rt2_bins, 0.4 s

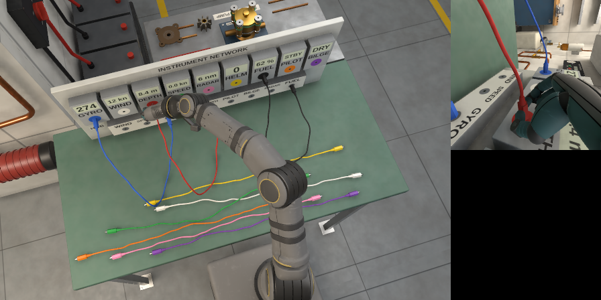R 641 214 182, 66 5 -75, -7 100 0, 4, tips 16 26 91, 16 47 92, 5 38 53. Base. Camera 71 149 1181, 35 -10 -93, -29 -96 -1

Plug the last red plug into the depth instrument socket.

0 135 126 128 128 128 128 255 128 129 127 128 127 127 128 128 128 128 128 128
